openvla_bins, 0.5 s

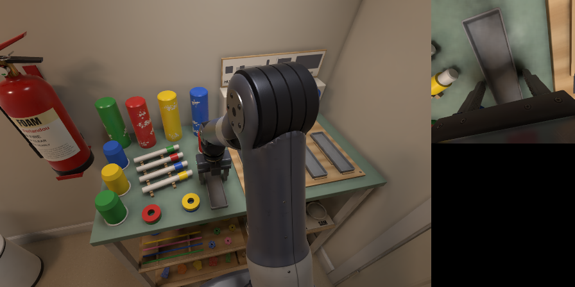R -7 128 756, 0 72 70, 98 -14 15, 76. Base. Head -12 44. Camera 637, 0 -72 -70

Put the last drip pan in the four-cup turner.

128 128 129 128 128 128 124 128 128 128 128 128
